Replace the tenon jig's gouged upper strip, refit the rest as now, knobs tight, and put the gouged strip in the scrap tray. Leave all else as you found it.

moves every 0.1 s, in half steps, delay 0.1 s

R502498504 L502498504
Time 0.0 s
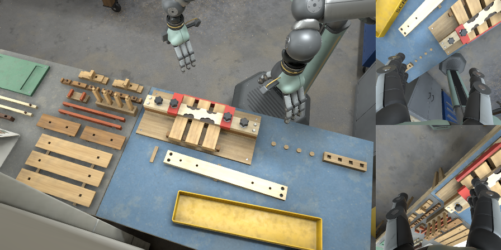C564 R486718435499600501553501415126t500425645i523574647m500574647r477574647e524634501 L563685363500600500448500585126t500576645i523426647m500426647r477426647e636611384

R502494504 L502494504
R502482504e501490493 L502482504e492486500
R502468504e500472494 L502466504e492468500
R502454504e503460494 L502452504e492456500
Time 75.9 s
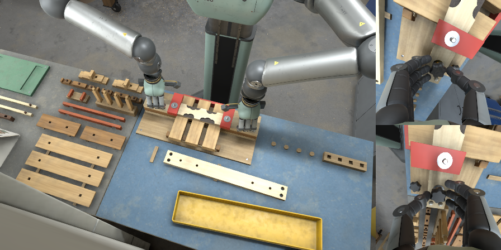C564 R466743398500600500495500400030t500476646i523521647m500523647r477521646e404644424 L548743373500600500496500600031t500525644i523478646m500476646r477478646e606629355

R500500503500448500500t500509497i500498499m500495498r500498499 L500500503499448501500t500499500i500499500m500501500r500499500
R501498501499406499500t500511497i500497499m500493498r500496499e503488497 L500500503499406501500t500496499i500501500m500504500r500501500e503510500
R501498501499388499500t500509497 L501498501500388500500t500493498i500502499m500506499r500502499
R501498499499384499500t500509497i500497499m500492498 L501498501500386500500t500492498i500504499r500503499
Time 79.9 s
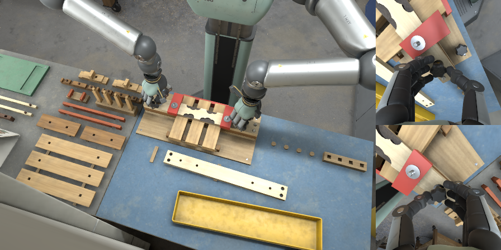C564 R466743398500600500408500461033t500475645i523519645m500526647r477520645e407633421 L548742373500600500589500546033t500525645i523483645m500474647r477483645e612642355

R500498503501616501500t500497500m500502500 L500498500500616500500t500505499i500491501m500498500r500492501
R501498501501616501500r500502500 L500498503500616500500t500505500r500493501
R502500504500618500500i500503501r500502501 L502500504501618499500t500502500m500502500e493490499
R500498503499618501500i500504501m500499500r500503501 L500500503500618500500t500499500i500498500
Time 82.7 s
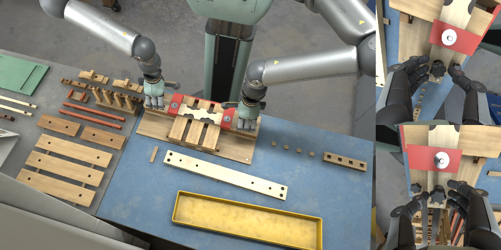C564 R466743398500600500487500401038t500472645i523527647m500528647r477527646e403643424 L548742373500600500506500600038t500529645i523473646m500473647r477473646e606628355

R500500503500486500500t500505500i500495500m500494499r500496500e503492497 L500498503500486500500t500495500i500504500m500506499r500504500
R500498503500488500500 L501498501500488500500m500506500
R501496501500490500500t500505500i500495500m500495500r500496500 L501498501500492500500t500495500i500504500r500504500
R503498503500492500500t500499500i500496500m500501500r500496500 L501498501500492500500t500495500i500504500m500499500r500504500
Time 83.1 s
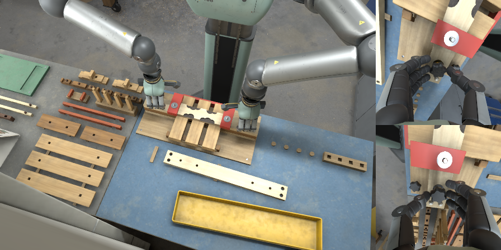C564 R465743398500600500495500400031t500475645i523523647m500524646r477524646e404642424 L548742373500600500499500600031t500525645i523477646m500476647r477476646e606628355

R501498501500486500500t500502499i500499500m500499500r500500501 L500500503500484500500t500499500i500501500m500501499r500501500
R501498501500448500500t500506498i500499499m500497499r500499499 L500500503500448500500t500497499m500504499
R501498501500406500500t500510497i500498499m500494499r500498499 L501498501499408501500t500494498i500501500m500507499r500501500e506510500
R501498501499388499500t500510497i500497499m500494498r500497499 L503498503499388501500t500492497i500502499m500507498r500502499
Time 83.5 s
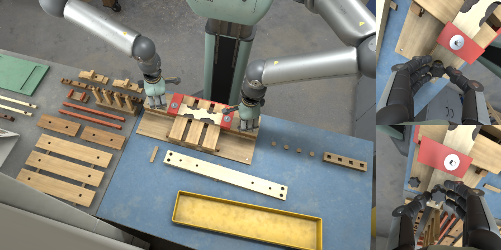C564 R465743398500600500523500403030t500476645i523520646m500524647r477522646e404642424 L548742373500600500471500596030t500524645i523478646m500475647r477478646e606629355

R501498501499384499500i500497499m500493498r500497499e503488497 L503498503499382501500t500494498
R501498501499382499500 L501500501500382500500t500494498m500507498
R503498500499384499500t500508498 L500500503500384500500t500494498i500501500m500508498r500501500e501514499
R503498500500384500500i500499500 L502498504500384500500t500493498i500501500r500501500
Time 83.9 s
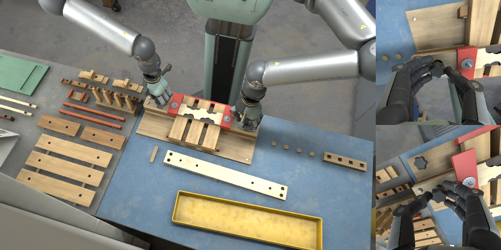C564 R465743398500600500589500455029t500478644i523517645m500524647r477519645e404640424 L548742373500600500408500539029t500522644i523480645m500476647r477480645e608632355

R504498501500382500500e505486491 L502498504499382501500i500502500m500509498r500502500e506512500
R504498501499382499500 L502498504499382501500t500493498
R503498503499382499500 L503498505500382503500t500493498m500510498
R503498503499382499500e504488496 L500498506500382503500i500501500r500501500e507508501
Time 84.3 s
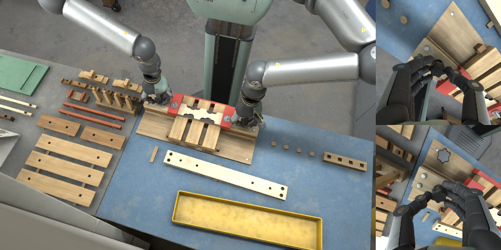C564 R465743398500600500592500539029t500478644i523517645m500524646r477518645e405638423 L548742373500600500411500454028t500522644i523482645m500476647r477482645e609634355

R504498504500384500500 L500498506500384500500t500492498
R503498505500382500500 L500498506500384500500
R502498504499384499500m500492498r500499500e507488495 L500498506499384501500
R502498504499384499500 L497498506499384501500
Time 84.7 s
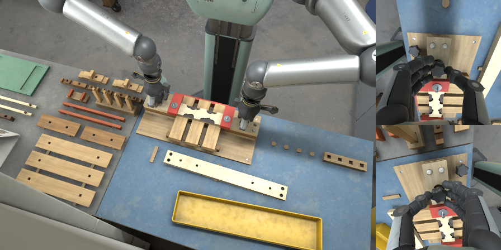C564 R465743398500600500528500596029t500478644i523516645m500524646r477518645e406636422 L549742373500600500478500402028t500523645i523483645m500477647r477482645e611637355

R502498504500384500500 L497498506500384503500e501512501
R500498506500384500500i500499500 L497498506500382503500
R500498506500384500500t500508498e505486494 L497498503499382501500
R499498504500384500500 L496498504500384500500
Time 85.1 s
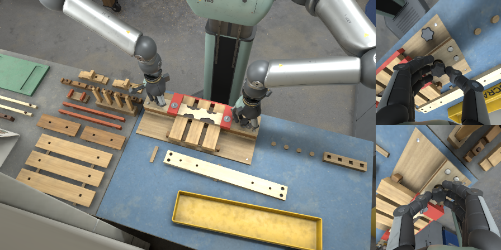C564 R466743398500600500445500584029t500478644i523516645m500524647r477518645e407633421 L549742373500600500561500421028t500523645i523483645m500477647r477482645e612640355

R499500504501382499500 L496500504499382501500
R499500504500382497500e496508504 L497500503499384501500t500490497m500508498e497492500
R497498503499384499500m500491498 L497498503500384503500e492482500
R497498503499384499500r500499500 L496498502499384501500
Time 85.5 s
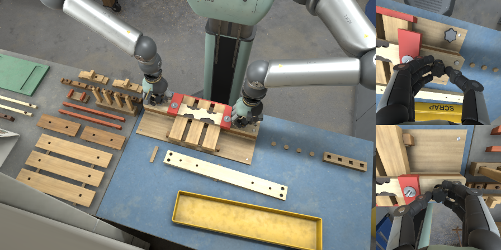C564 R466743398500600500401500511028t500478645i523516645m500524647r477518645e407632421 L549742373500600500600500496028t500523645i523483645m500477647r477482645e612641355

R499498501500382500500 L496498502499382501500e500510500
R499498501500384500500 L497498500500382503500
R499498501499392499500 L499498501500392503500e503510503
R499500501499432499500 L499500501500432500500
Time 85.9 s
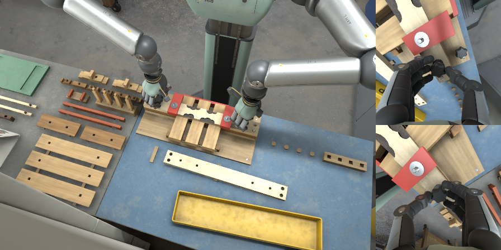C564 R466743398500600500427500432028t500478645i523516645m500524647r477517645e408631420 L549742373500600500567500574028t500523645i523483645m500477647r477482645e613641356

R499500501500476500500 L497500500500476500500
R500498500500496500500
hold
L501498501500500500500
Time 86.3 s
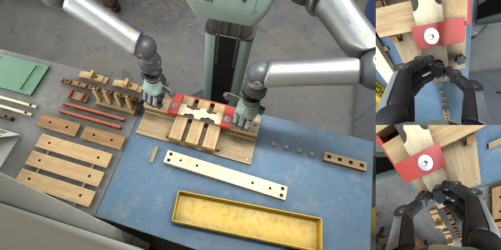C564 R466743398500600500442500418028t500478645i523516645m500524647r477517645e408630420 L549742373500600500551500586028t500522645i523483645m500476647r477482645e613642356

hold
L499500501
hold
L501498501
hold
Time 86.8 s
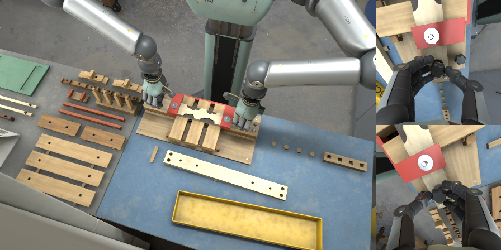C564 R466743398500600500442500418028t500478645i523516645m500524647r477517645e408630420 L549742373500600501551500586028t500522645i523483645m500476647r477482645e613642356

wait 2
Lt500493498
R500500500500506500500t500504499m500496499 L499500501500506500500t500496499m500505499
R500500500500514500500t500499500m500500501 L497500500500512500500t500501500m500500501
R500498500500514500500i500501500m500501500r500501500 L497498500500512500500i500499500m500499500r500499500
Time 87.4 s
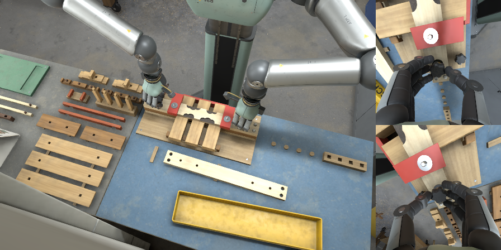C564 R466743398500600500440500420029t500478645i523516645m500524647r477517645e408630420 L549742373500600500554500584029t500522645i523483645m500476647r477482645e613642356

R500500500500516500500m500501500 L499498501500518500500m500499500
R499500501500552500500t500499500i500502500r500502500 L500500500499554499500t500500499i500498500m500499499r500498500
R500498503499594501500t500499500i500503500m500502500r500503500 L501500501499594499500t500501500i500497500m500498500r500497500e497488497
R501498501500612503500t500496499i500506500m500505499r500506500 L501498501500612500500t500504499i500494500m500495499r500494500
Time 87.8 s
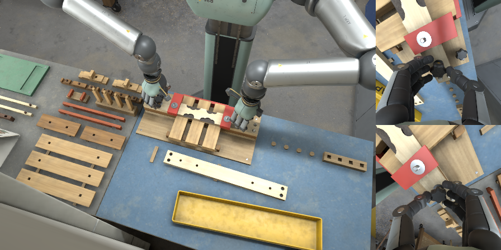C564 R465743398500600500418500442033t500475645i523517645m500525647r477518645e407631421 L548742373500600500577500564032t500525645i523481645m500475647r477481645e612641355

R501500501501616501500t500496500i500508501m500504500r500507501 L500498500500616500500t500504500i500493501m500497500r500494501
R501500501500618500500i500507501m500501500r500506501e496512504 L501500501500618500500t500504500m500499500r500494501e494488500
R501498501500618500500i500505501m500499500r500504501 L500500503501618499500i500496501m500501500
R500498503500616500500t500499500i500503501m500498500r500503501 L500498503501616499500t500501500
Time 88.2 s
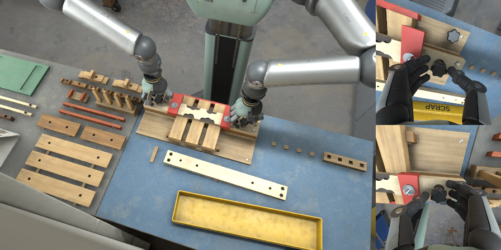C564 R466743398500600500403500525039t500472645i523524646m500529647r477525646e406634422 L548742373500600500598500482039t500529645i523475646m500472647r477475646e611639355

R500500503501616501500e500512500 L500498503500616500500
R500500503501616501500 L503498503500618500500t500499500e494484500
R501498501500616503500i500501500 L503498503499618499500
R501498501500618503500 L500498503500618500500
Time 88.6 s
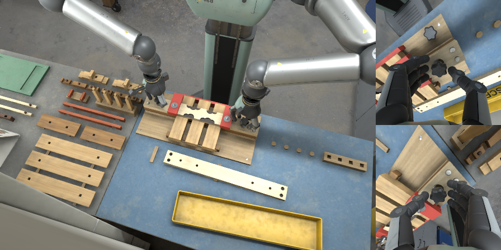C564 R465743398500600500457500590039t500471645i523526647m500527647r477527647e405636422 L548742373500600500549500413039t500529645i523474647m500472647r477474646e611636355

R501500501500618500500e497510503 L500500503501618499500
R500498503500618500500 L500500500501616499500e493484499
R500498503501618501500 L500498500500618500500
R500498503501616501500 L501498501500616500500
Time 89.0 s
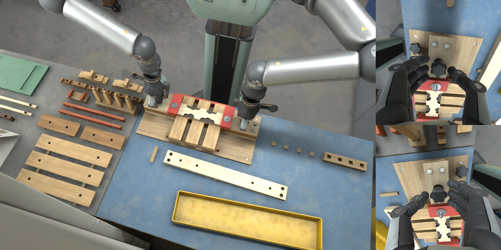C564 R465743398500600500542500591038t500471645i523527647m500527647r477527647e405638423 L548742373500600501464501407038t500529645i523474647m500472647r477474646e609634355

R501500501500618500500 L502500504500618500500e492488500
R501498501499618501500 L500500503500618500500
R500498503501616501500e501504499 L501498501499616499500
R501498501501618501500 L501498501500618500500
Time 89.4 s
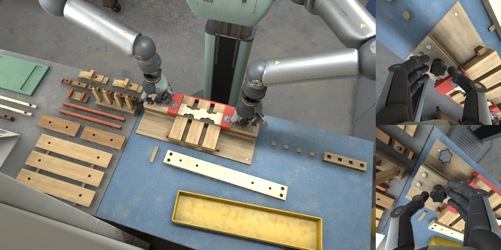C564 R465743398500600500597500526038t500471645i523527647m500527647r477527647e404641424 L548742373500600500405500468038t500529645i523474647m500472647r477474646e608631355

R501500501500616500500 L501498501500618500500
R501500501500618500500e496508504 L501498501500618500500
R500498503501616501500 L500498503500616500500e503504500
R501498501501616501500e507490493 L500500503501616499500
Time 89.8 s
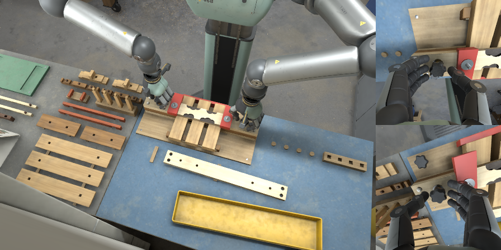C564 R465743398500600500581500441038t500471645i523527647m500527647r477527647e403642424 L548742373500600500415500553038t500529645i523474647m500472647r477474646e607629356

R503498503499616501500e505488494 L501500501501616499500
R501498501499618501500 L501498501500618500500
R500498503500610500500 L500498503500610500500
R500498503500568500500 L500498503500568500500
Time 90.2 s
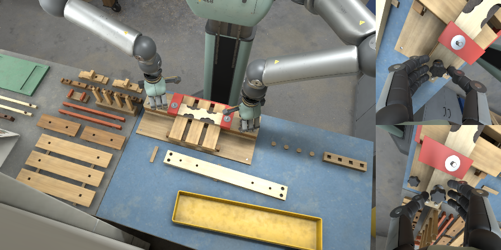C564 R466743398500600500508500400038t500471645i523527647m500527647r477527647e404641424 L548742373500600500486500599038t500529645i523474647m500472647r477474646e606628356

R500500503500524500500 L500498503500524500500
Re503494497
L501500501
hold
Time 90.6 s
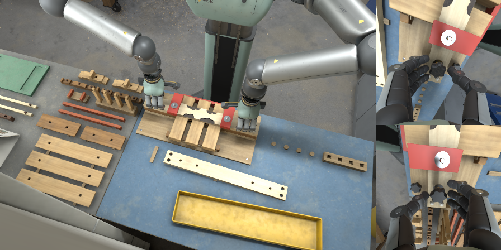C564 R465743398500600500487500401038t500471645i523527647m500527647r477527647e404642424 L548742373500600500506500600038t500529645i523474647m500472647r477474646e606627356

hold
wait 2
R502498504
hold
hold
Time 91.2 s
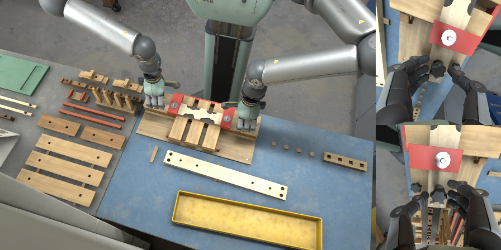C564 R465743398500600500488500401038t500471645i523527647m500527647r477527647e404642424 L548742373500600500506500600038t500529645i523474647m500472647r477474646e606627356

hold
R500498503500494500500t500504500i500496500m500496500r500497500 L501498501500494500500t500497500i500503500m500505499r500503500
R500498503500488500500t500505500i500495500m500495500r500495500 L501498501500488500500t500495500i500505500m500506499r500504500
R501500501500488500500t500505500i500495500m500495500 L501498501500488500500m500506500r500504500
R501500501500490500500t500505500i500495500m500499500r500495500 L500500503500490500500t500495500i500505500m500501500r500504500
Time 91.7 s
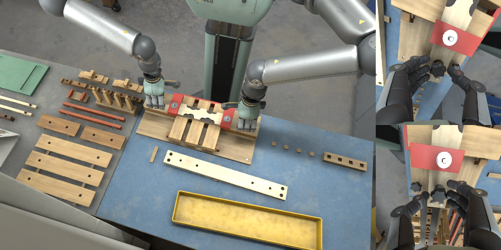C564 R465743398500600500492500400034t500473645i523524647m500525647r477525647e404642424 L548742373500600501502499600034t500527645i523475647m500475647r477475646e606627356

R500498503500492500500t500501500i500499500m500499500r500500499 L500500503500492500500t500498500i500501500r500501500
R500498503500486500500t500504499i500499500m500497499r500499500 L500498503497486500500t500497499i500501500m500502499
R501498501500448500500t500507497i500498499m500494498r500498499 L501498501497448500500t500494498i500502499m500505498r500502499
R501500501500406500500t500509497i500497499m500493498r500497499e501492496 L501500501500408500500t500491497i500503499m500507498r500503499
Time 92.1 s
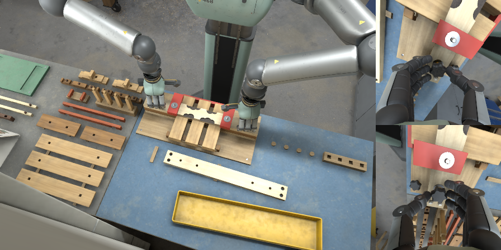C564 R465743398500600500501500400031t500476645i523521647m500524647r477522646e404642424 L548742373500600500493500600031t500524645i523479647m500476647r477478646e606628356

R501498501499388499500t500509497i500496499m500492498r500496499 L501500501501388501500
R501498501499384499500e504488496 L501498501499384501500i500503500m500508499r500503500e508510500
R501498501500382500500 L503498503499382501500
R503498503500382500500m500491498 L503498503499382501500i500502500
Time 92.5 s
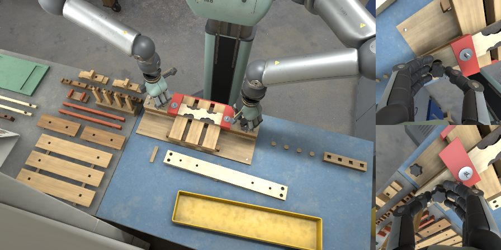C564 R465743398500600500570500428029t500478644i523518646m500524647r477518645e404640424 L548742373500600500426500567029t500522644i523482646m500476647r477481645e607631355

R503498503499382499500r500499500e504490496 L503498503500384500500t500492498m500510498r500502500e503512500
R503498503499382499500i500499500 L502498504500384500500
R503498503500384500500 L502498504499384501500
R504498504500384500500e507490493 L503498505499384501500i500502500e506512500
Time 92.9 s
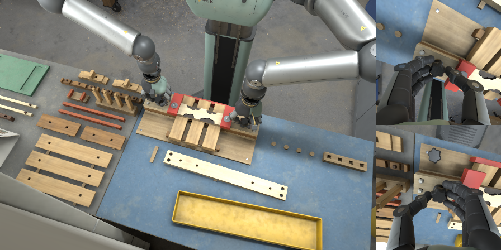C564 R465743398500600500600500509029t500478644i523517646m500524647r477517645e405637423 L548742373500600500401500486028t500522644i523483646m500476647r477483646e609633355

R503498505500382500500 L502498507500384503500
R503498505499382499500 L500498506500384503500
R503498505499384499500e504488496 L500498506500384500500e500510500
R500498506500382500500 L499498507500382500500
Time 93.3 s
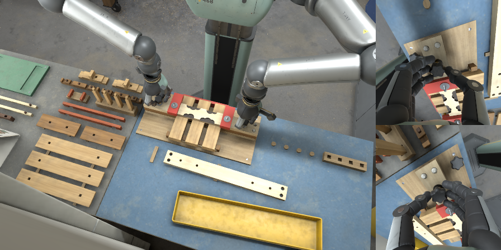C564 R465743398500600500557500582029t500477644i523516646m500523647r477517645e405636422 L549742372500600500447500415028t500522645i523485646m500476647r477484645e611636355

R500498506500382500500 L497500506499382501500
R500498506500384500500e507488495 L497500506500384503500e501510499
R500498506499384499500 L497498506500386503500
R499498504499382499500 L497498506499384501500
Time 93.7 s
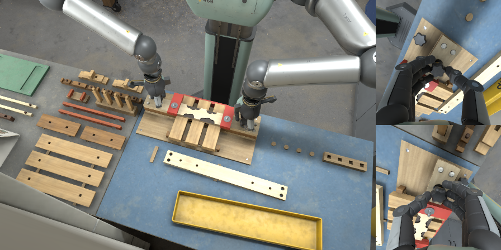C564 R466743398500600500474500597029t500477644i523516646m500523647r477517645e407633421 L549742373500600500531500405028t500523645i523485646m500477647r477484645e611638355

R499500504500382500500 L496498504500382500500
R499500504500382500500e501506499 L496498504500382500500e500510497
R499498501500384500500 L497500503499384501500e496494499
R499498501499384499500 L497500503499384501500e493484499
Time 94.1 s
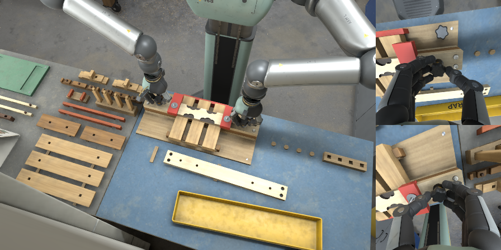C564 R466743398500600500409500541028t500478644i523516646m500524647r477517645e407632421 L549742373500600500593500463028t500523645i523485646m500477647r477484645e612641355

R499498501499382499500 L497500503499382501500
R500498503500384500500 L497498503499384501500e500506500
R500496503500384500500 L499494501500384503500
R499492501499392499500 L497492500500392503500
